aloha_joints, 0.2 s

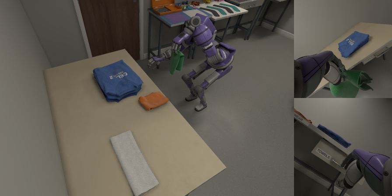R joints 64 26 -25 126 -9 -66 38, 641 -144 712, 64 0 -76, 76 0 64, 41, tips 15 19 124, 21 75 125, 4 75 125, -12 76 122. L joints 156 27 -55 75 69 -112 39, 613 147 1044, 1 0 -100, -100 1 -1, 5, tips 9 -39 123, 21 -57 125, 4 -61 125, -12 -57 123. Torso joints 136. Base. Camera 1336 995 1697, -34 -59 -73, -88 48 2
[2.726, 0.475, -0.965, 1.314, 1.202, -1.963, 0.688, 0.05, 0.009, -0.039, 0.123, 0.021, -0.057, 0.125, 0.004, -0.061, 0.125, -0.012, -0.057, 0.123, 1.109, 0.455, -0.436, 2.204, -0.149, -1.151, 0.669, 0.43, 0.015, 0.019, 0.124, 0.021, 0.075, 0.125, 0.004, 0.075, 0.125, -0.012, 0.076, 0.122, 0.136, 0.000, 0.000, 0.000]

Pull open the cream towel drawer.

[2.726, 0.475, -0.966, 1.314, 1.202, -1.963, 0.689, 0.00, 0.018, -0.057, 0.116, 0.020, -0.048, 0.122, 0.004, -0.055, 0.123, -0.013, -0.056, 0.122, 1.110, 0.452, -0.435, 2.181, -0.163, -1.115, 0.675, 0.43, 0.015, 0.019, 0.124, 0.021, 0.075, 0.125, 0.004, 0.075, 0.125, -0.012, 0.076, 0.122, 0.136, 0.000, 0.000, 0.000]
